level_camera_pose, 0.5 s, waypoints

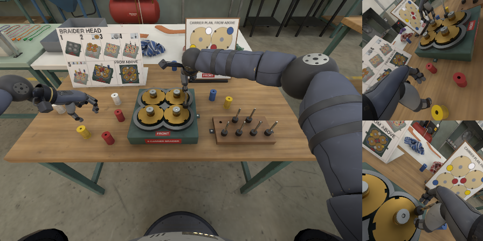R 19 458 568, 0 100 0, -4 0 100, 44, tips 15 17 124, 23 76 125, 6 77 125, -10 40 66, -21 39 60. L -382 463 398, 0 100 0, -62 0 -79, 47, tips 15 -16 125, 24 -78 125, 7 -78 125, -10 -40 66, -21 -39 59. Base. Head 0 52. Camera 569, 0 78 62, 100 0 0
R505615392500600500496500600044t500500500i500500500m500500500r500500500l500500500 L405616349500600500438500421047t500500500i500500500m500500500r500500500l500500500 B500500500 E500500

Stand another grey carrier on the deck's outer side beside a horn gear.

R510593387500600500496500600045 Lt500501500
